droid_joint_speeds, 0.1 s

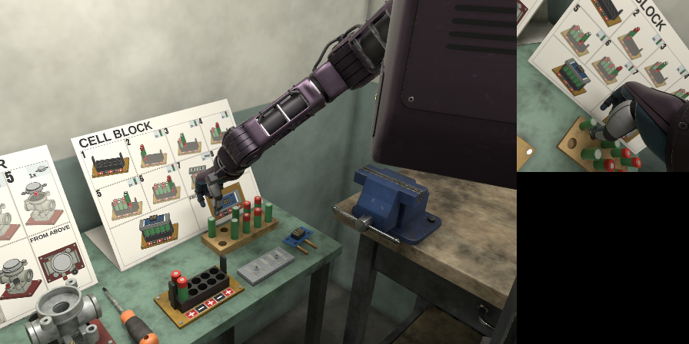R joints 42 50 -85 82 14 -45 91, 489 -292 909, 0 0 -100, 94 -34 0, 21, tips 12 16 105, 12 63 105, 5 36 62, -9 34 55, -18 34 49. Torso joints 898. Camera 79 393 1415, 35 -81 -47, -92 -40 2

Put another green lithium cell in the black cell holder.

[-0.10, -0.16, 0.04, -0.34, -0.05, 0.13, 0.08, 0.74, 0.000, 0.000, 0.000, 0.000, 0.000, 0.000, 0.000, 0.000, 0.000, 0.000, 0.000, 0.000, 0.000, 0.000, 0.000, 0.000]
